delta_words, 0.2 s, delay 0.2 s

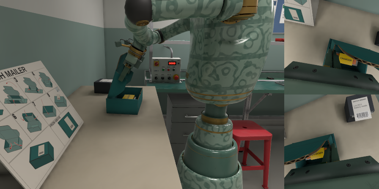R -76 188 1123, -47 88 5, 11 1 99, 2. L -93 187 917, -48 88 4, 5 -1 100, 2. Base. Camera 361, 0 28 96, 100 -1 0

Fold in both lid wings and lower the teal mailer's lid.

R right 25 down 24 near 5 cw 4 tipleft 16 close 2 L right 25 down 24 tipaway 3 ccw 4 tipleft 15 close 2
